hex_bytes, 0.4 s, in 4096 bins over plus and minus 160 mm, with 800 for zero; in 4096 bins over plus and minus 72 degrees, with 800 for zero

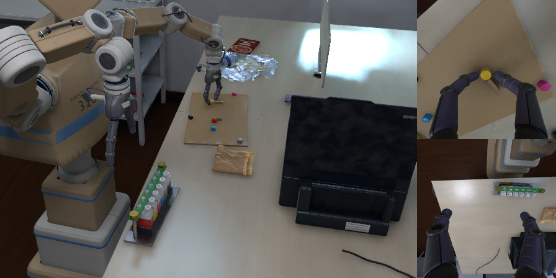R -199 708 1059, 0 100 0, 24 0 97, 126, tips 0 -74 146, 0 74 147. L 39 1069 1949, 0 100 0, 60 0 80, 28, tips 0 23 146, 0 -22 147. Base. Camera 1094, 1 55 84, 100 -2 0

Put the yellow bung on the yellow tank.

8008008008008008000008008008008008008008017FB804800800800D9C8007C280080084E801800800800
